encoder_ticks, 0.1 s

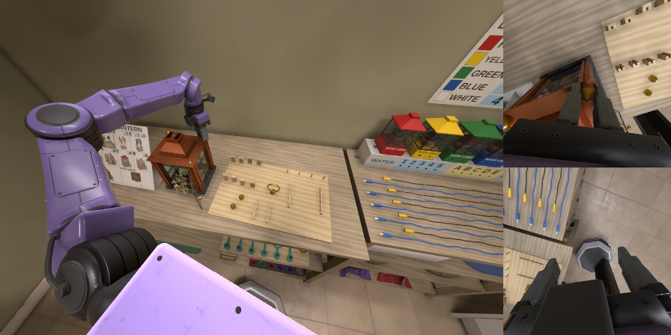R joints 167 17 -22 85 17 -91 48, 463 -479 400, 0 0 -100, -71 -71 0, 94. L joints 129 62 42 79 80 97 -40, 538 473 227, 0 0 -100, -31 -95 0, 23. Torso joints 842. Base. Head 26 50. Camera 120 34 693, 58 28 -77, 44 -90 0
3946,2239,1793,3012,2238,1011,2600,94,3514,2749,2522,2945,2959,3154,1598,23,842,0,0,2048,2345,2617

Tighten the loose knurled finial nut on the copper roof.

3948,2238,1793,3014,2238,1011,2600,94,3525,2748,2506,2949,2968,3147,1190,0,842,0,0,2048,2345,2617
